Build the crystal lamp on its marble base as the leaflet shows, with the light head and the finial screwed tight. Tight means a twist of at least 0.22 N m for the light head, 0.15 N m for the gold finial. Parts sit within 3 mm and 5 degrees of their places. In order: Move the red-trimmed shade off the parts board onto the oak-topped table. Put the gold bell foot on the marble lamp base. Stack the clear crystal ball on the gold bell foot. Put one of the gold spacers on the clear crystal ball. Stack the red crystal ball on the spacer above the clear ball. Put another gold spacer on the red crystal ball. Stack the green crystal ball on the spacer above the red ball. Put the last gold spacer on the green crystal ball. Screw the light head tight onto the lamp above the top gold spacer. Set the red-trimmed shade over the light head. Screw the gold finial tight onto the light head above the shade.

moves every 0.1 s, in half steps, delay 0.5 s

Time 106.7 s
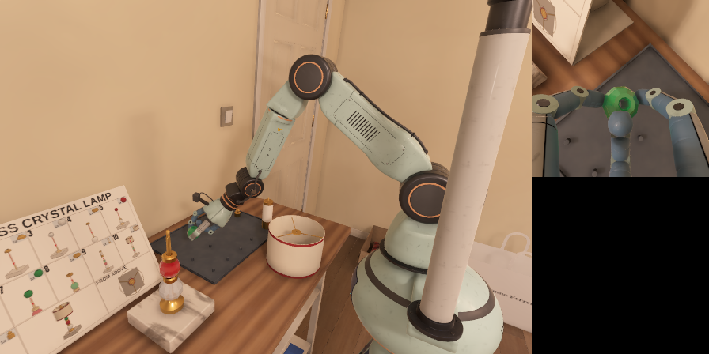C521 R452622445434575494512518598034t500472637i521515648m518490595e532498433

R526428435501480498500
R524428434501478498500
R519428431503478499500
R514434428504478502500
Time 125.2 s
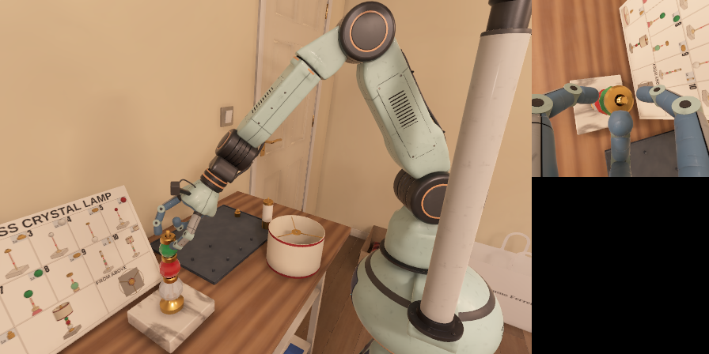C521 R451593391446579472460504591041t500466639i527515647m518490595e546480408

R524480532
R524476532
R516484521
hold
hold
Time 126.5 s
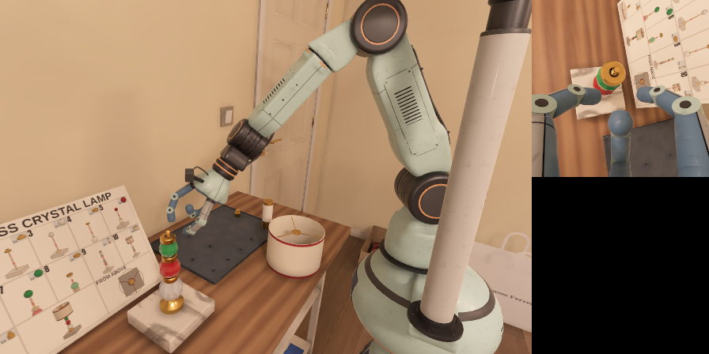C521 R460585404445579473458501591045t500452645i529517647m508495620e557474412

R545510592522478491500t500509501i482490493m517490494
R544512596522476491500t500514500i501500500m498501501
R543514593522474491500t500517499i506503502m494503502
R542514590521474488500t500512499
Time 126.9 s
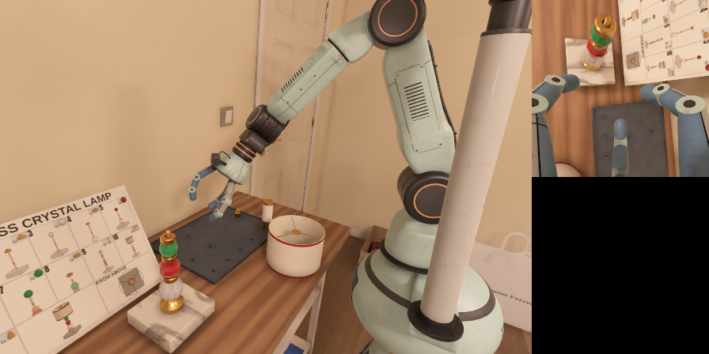C521 R469583421447582478450491586071t500437647i530517647m471517646e564472416

R541514588522474487500t500511499
R539514587522472487500t500512500
R537512586521472486500t500504500i496498499m504498499
R539512587519472485500t500514496i481489492m519489492
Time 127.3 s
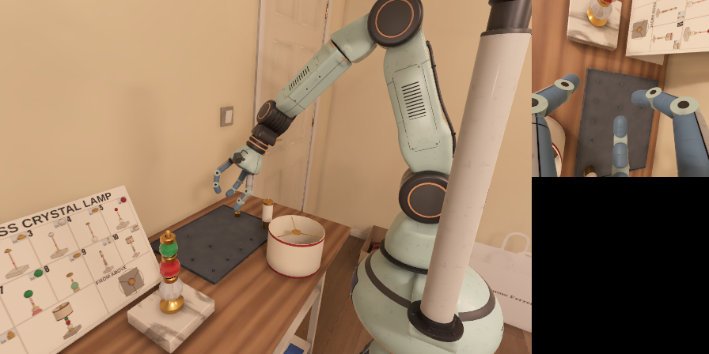C521 R479585441454587483436480574056t500446648i523513645m477514645e565472422

R539512587518472482500t500505500i501501500m499501500
R541516588518474482500
R541518592518474482500
R543522593516474481500
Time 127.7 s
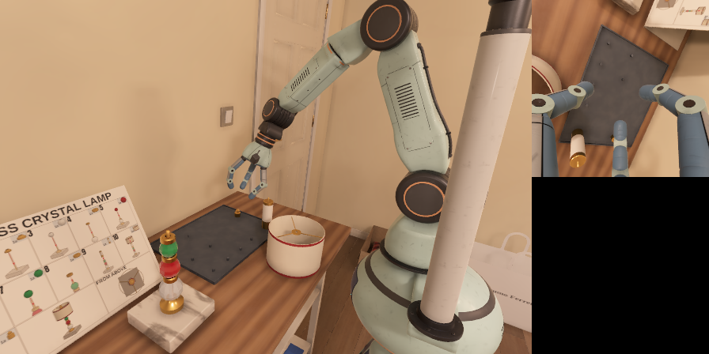C521 R488588461465593489420476555056t500460647i530517647m470517647e564474428

R541528592513476479500
R537538583511478479500
R532546574508480479500
R519544547504486484500
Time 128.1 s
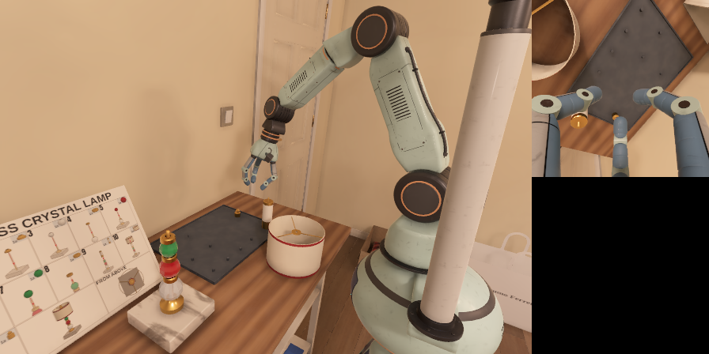C521 R498591482479598496407481533051t500466647i529517646m472517646e562478436

R510538525501490489500
R503528508499494493500
R501520503500496496500
R500510500
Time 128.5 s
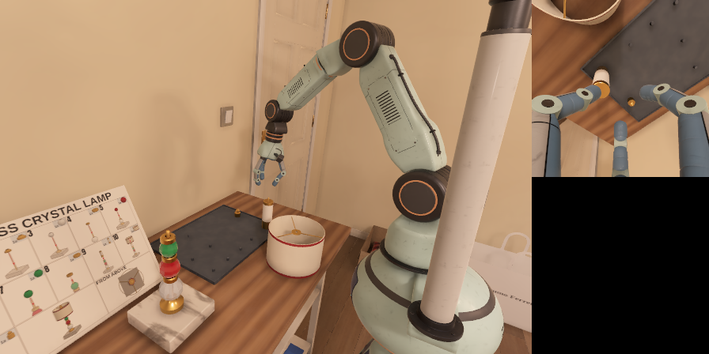C521 R506597499492600500402492517053t500465647i530517647m470518646e558485446

hold
hold
hold
R502516501
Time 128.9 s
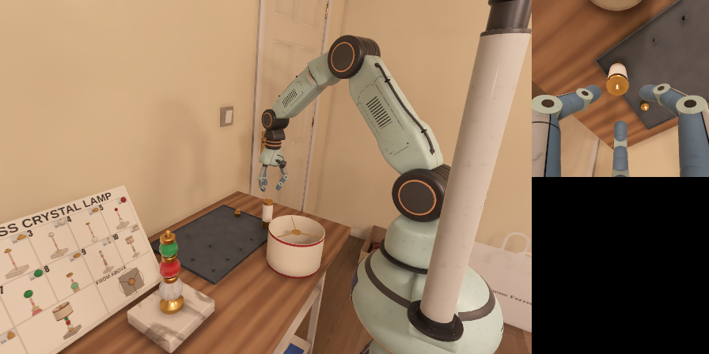C521 R508605504500600500400500510053t500465647i530518647m470518646e554490451

R502534501
R502546501
R501550503
R502554501
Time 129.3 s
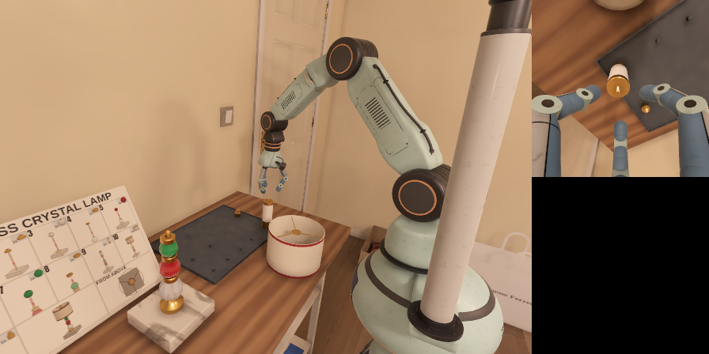C521 R508605504500600500400500510053t500465647i530518647m470518646e554490451

R502552501
R500540500
R500526500
R500512500
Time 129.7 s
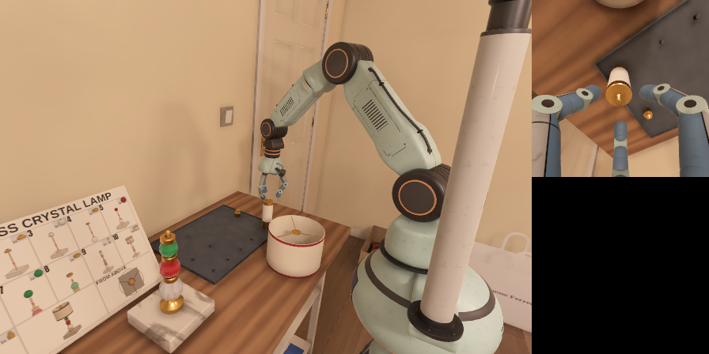C521 R509614504500600500400500510053t500465647i530518647m470518646e552494454

hold
hold
R500500500t500505500i496497500m504497500
hold
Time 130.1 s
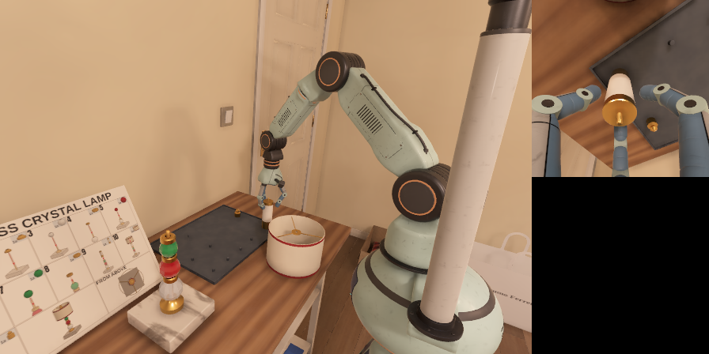C521 R509623504500600500400500510053t500465647i530518647m470518646e549499457

Rt500505500i496497500
Rt500505500i496498500m504498500
Rt500505500i496498500m504498500
Rt500505500i496498500m504498500
Rt500503500i496498500m499500500
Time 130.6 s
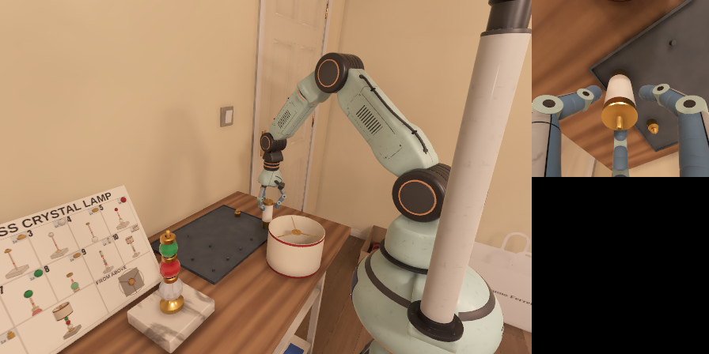C521 R509624504500600500400500510047t500469647i528516647m473516646e549499457

Rt500500499i496498500m499500500
Ri495497500
Rt500506498i495497498m508495498
Rt500511497i491495496m513493495
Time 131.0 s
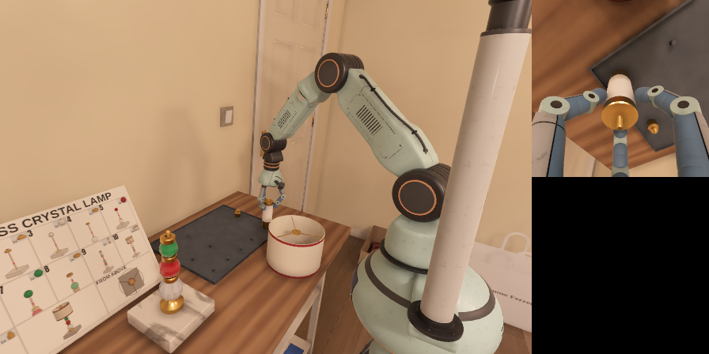C521 R509624504500600500400500510038t500474647i523513647m476514647e549499457

Rt500512497i490494495m514492495
R500496500i490494495
R500476500m513492495
R498452495500498500500
R491428478502492501500
